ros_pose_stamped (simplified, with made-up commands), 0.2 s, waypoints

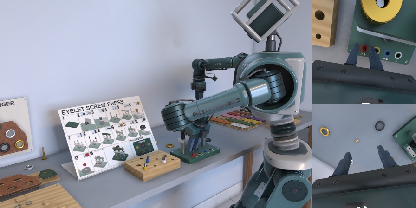R 351 -341 194, -1 -1 -100, -38 92 0, 67. L 332 -3 63, 26 -19 -95, -57 -83 1, 27. Base. Camera 134 1192 540, 28 -93 -22, -96 -29 -3
right_pose: {position: {x: 0.3508, y: -0.3408, z: 0.1943}, orientation: {x: 0.196, y: -0.981, z: 0.002, w: 0.006}}
right_gripper: {position: 0.0670}
left_pose: {position: {x: 0.3320, y: -0.0026, z: 0.0630}, orientation: {x: 0.942, y: -0.291, z: 0.157, w: 0.052}}
left_gripper: {position: 0.0266}
base: {forward: 0.0000, left: 0.0000, turn_left: 0.000}

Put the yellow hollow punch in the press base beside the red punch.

right_pose: {position: {x: 0.3505, y: -0.3406, z: 0.1946}, orientation: {x: 0.196, y: -0.981, z: 0.002, w: 0.006}}
left_pose: {position: {x: 0.3519, y: 0.0244, z: 0.0880}, orientation: {x: 0.947, y: -0.275, z: 0.157, w: 0.049}}
base: {forward: -0.0001, left: 0.0000, turn_left: 0.000}
